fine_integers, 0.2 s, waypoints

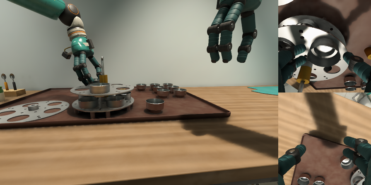R 518 -5 168, 0 1 -100, -83 56 1, 65, tips 0 -42 145, 12 41 146, -12 40 146. L 514 403 95, 7 -34 -94, 96 27 -2, 65, tips 0 41 145, 12 -40 146, -12 -40 146. Base. Head 27 13. Camera 177 43 150, 87 45 -22, 46 -89 0
51813,-471,16807,-14702,27749,105,6529,0,-4187,14539,1152,4070,14649,-1151,4034,14647,51364,40320,9536,17210,22801,-3318,6470,0,4144,14529,1151,-4029,14640,-1152,-4045,14649,0,0,0,4789,2246

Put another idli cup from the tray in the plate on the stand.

51825,-413,16792,-14701,27748,105,6588,0,-4148,14538,1151,4057,14650,-1152,4014,14648,51825,39433,11536,17203,22791,-3304,6513,0,4158,14530,1152,-4070,14642,-1151,-4086,14651,-43,-34,2,4775,2230
